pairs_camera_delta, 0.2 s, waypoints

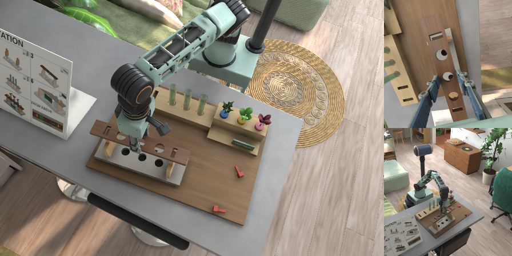R -151 34 849, -10 44 89, -30 84 -45, 46. Base. Camera 974, 10 -44 -89

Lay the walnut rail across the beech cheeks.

position x=-1 y=+2 z=+1 rotation rx=-0.3 ry=-0.2 rz=+0.1 grip=-16
